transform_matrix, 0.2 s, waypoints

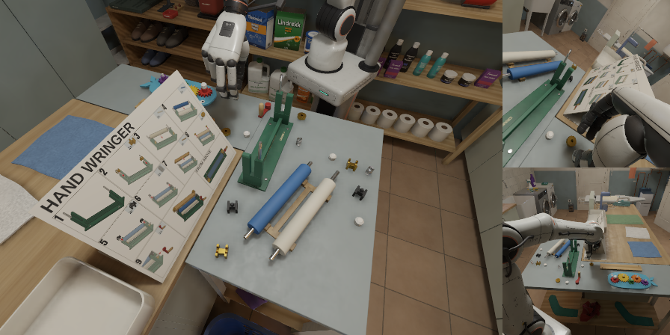R 596 17 154, 0 0 -100, 90 43 0, 28, tips 21 42 177, 34 91 178, 9 91 178, -14 57 94, -31 55 84. Base. Camera 984 503 593, -40 -43 -81, -73 68 0
matrix: -0.429 0.903 -0.002 0.596 0.903 0.429 0.005 0.017 0.005 0.000 -1.000 0.154; gripper: 0.028; thumb: 0.021 0.042 0.177; index: 0.034 0.091 0.178; middle: 0.009 0.091 0.178; ring: -0.014 0.057 0.094; little: -0.031 0.055 0.084
base: 0.000 0.000 0.000

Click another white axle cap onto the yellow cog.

matrix: -0.389 0.921 0.001 0.590 0.921 0.389 0.013 0.070 0.012 0.006 -1.000 0.159; thumb: 0.022 0.042 0.177; little: -0.030 0.055 0.084
